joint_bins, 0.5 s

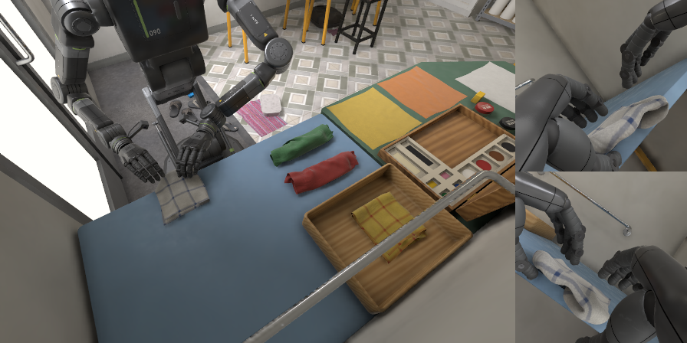R joints -22 30 -4 118 14 0 11, 417 -234 19, 74 22 -64, 62 18 77, 75, tips 15 1 125, 21 92 125, 4 92 125, -13 93 121, -27 93 108. L joints 64 15 -110 94 -52 -47 119, 454 -152 20, 53 -56 -64, -44 47 -77, 45, tips 15 -18 124, 21 -77 126, 4 -78 125, -13 -77 122, -28 -79 109. Torso joints 263. Base. Camera 963 -180 663, -50 28 -82, 52 85 -2

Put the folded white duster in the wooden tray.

128 128 128 128 128 128 128 200 128 128 128 128 128 128 128 128 128 128 128 128 128 128 128 128 130 128 132 128 127 127 87 128 122 128 128 134 127 128 134 128 128 135 128 128 134 128 128 128 128 128
